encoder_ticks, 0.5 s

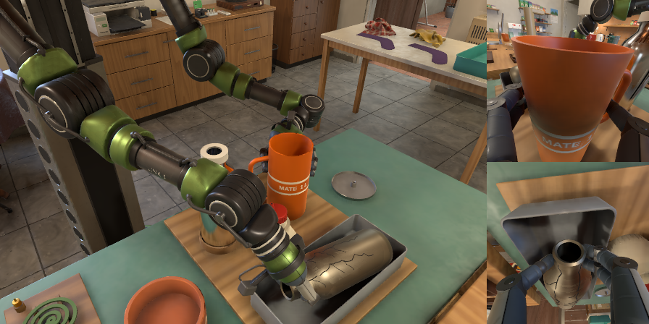R joints -7 40 42 0 -38 -150, 774 -91 951, 10 34 -94, -96 27 0, 36, tips 0 -26 145, 12 27 147, -12 27 146. L joints 19 19 57 75 -112 -12, 607 155 1003, 55 -81 -19, -83 -56 0, 96, tips 0 55 145, 12 -58 146, -12 -58 146. Torso joints 764. Base. Camera 936 -453 1520, -49 64 -59, 80 60 -1
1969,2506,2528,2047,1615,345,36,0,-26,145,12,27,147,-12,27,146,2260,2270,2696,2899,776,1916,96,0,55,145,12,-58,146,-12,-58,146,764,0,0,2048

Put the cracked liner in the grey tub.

1969,2526,2450,2040,1673,348,45,0,-31,144,12,32,147,-12,31,146,2260,2269,2697,2899,776,1916,81,0,28,144,12,-34,147,-12,-34,147,764,0,0,2048
